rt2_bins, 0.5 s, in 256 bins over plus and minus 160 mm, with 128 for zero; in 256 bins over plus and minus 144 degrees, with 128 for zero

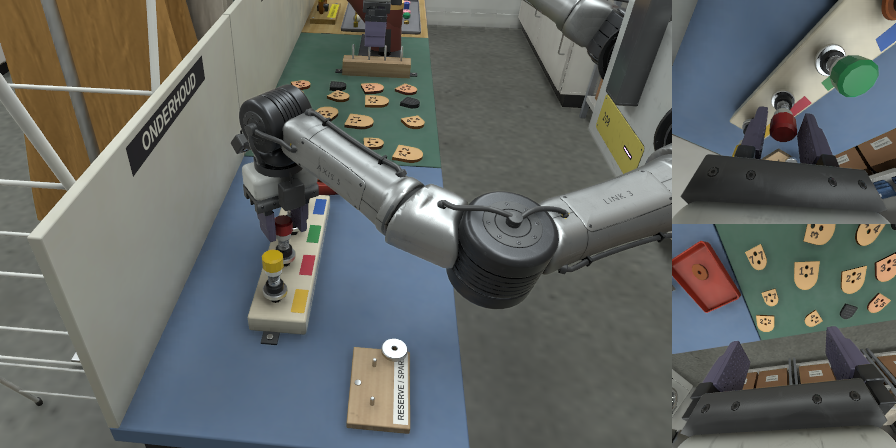R 529 -228 241, 0 0 -100, 0 -100 0, 94. L 638 262 109, 0 0 -100, -82 -57 0, 39. Camera 497 900 608, 8 -79 -61, -99 -10 1

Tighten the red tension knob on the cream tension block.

0 128 128 128 128 128 128 0 128 128 128 128 128 181 148
